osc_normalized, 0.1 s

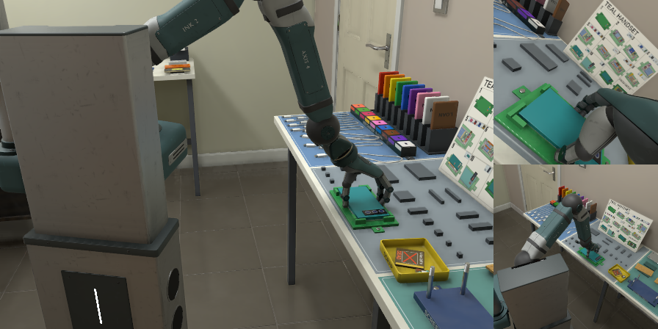R 273 -495 22, 3 0 -100, 33 -95 1, 70, tips 15 3 124, 21 88 125, 4 88 125. Base. Camera -829 -454 573, 90 21 -38, 21 -98 -3

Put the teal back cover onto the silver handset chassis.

[0.000, -0.001, 0.025, 0.000, 0.000, 0.000, -0.15, 0.000, 0.000, 0.000, 0.000, 0.000, 0.000, 0.000, 0.000, 0.000, 0.000, 0.000, 0.000]
